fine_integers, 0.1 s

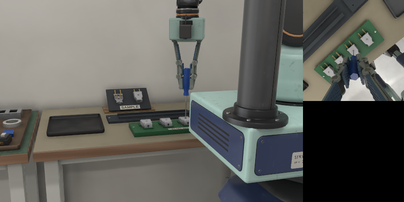R 423 50 991, 0 -2 -100, -45 -89 2, 16. Base. Camera -486 393 1179, 94 -24 -25, -25 -97 1
42268,5005,99103,30339,-7283,80,1614,0,0,0

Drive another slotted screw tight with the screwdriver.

42269,5206,99103,31191,819,33,0,-2,-3,0
